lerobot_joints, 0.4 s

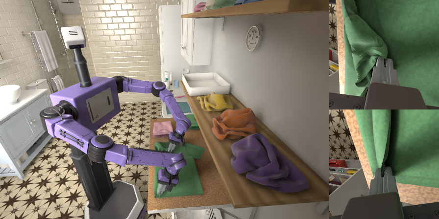R joints 77 11 78 42 -46 -117 -45, 561 -172 886, -37 -18 -91, 82 40 -41, 4. L joints 83 26 70 70 88 92 -55, 505 119 893, -37 -18 -91, 82 39 -41, 2. Torso joints 838. Base. Camera 815 -671 1647, -35 81 -47, 93 38 -3
{"right_j1.pos": 77.2, "right_j2.pos": 11.4, "right_j3.pos": 78.2, "right_j4.pos": 41.7, "right_j5.pos": -46.2, "right_j6.pos": -117.0, "right_j7.pos": -45.5, "right_grip.pos": 4, "left_j1.pos": 83.5, "left_j2.pos": 26.0, "left_j3.pos": 70.5, "left_j4.pos": 69.5, "left_j5.pos": 88.2, "left_j6.pos": 92.1, "left_j7.pos": -55.1, "left_grip.pos": 3, "t1.pos": 837.7, "forward.pos": 0.0, "left.pos": 0.0, "turn_left.pos": 0.0}

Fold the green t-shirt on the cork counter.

{"right_j1.pos": 76.8, "right_j2.pos": 9.9, "right_j3.pos": 78.0, "right_j4.pos": 39.1, "right_j5.pos": -45.8, "right_j6.pos": -117.8, "right_j7.pos": -46.0, "right_grip.pos": 5, "left_j1.pos": 82.5, "left_j2.pos": 25.3, "left_j3.pos": 70.4, "left_j4.pos": 67.6, "left_j5.pos": 88.6, "left_j6.pos": 92.2, "left_j7.pos": -56.3, "left_grip.pos": 4, "t1.pos": 837.7, "forward.pos": 0.0, "left.pos": 0.0, "turn_left.pos": 0.0}
